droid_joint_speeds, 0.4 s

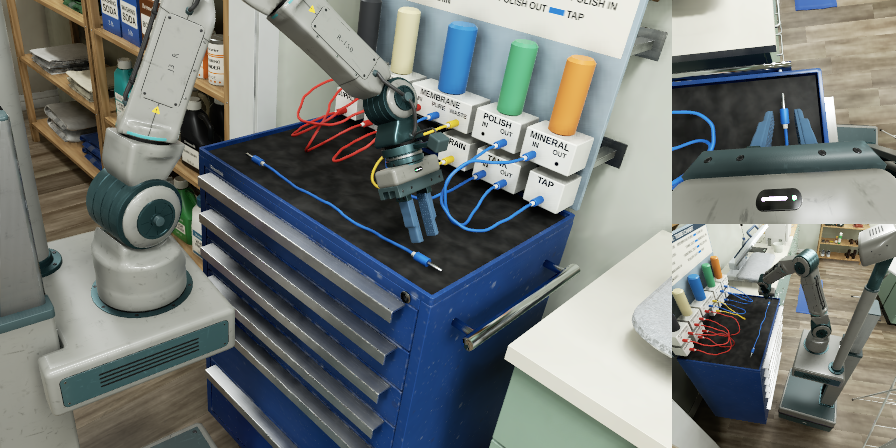R joints -12 16 -35 118 -29 37 84, 463 -241 61, 6 -49 -87, -99 -12 0, 29. Torso joints 508. Base. Camera -207 -839 588, 54 67 -51, 81 -58 8

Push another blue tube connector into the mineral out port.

[0.02, 0.13, 0.00, 0.06, 0.00, -0.17, 0.06, 0.73, 0.000, 0.000, 0.000, 0.000]
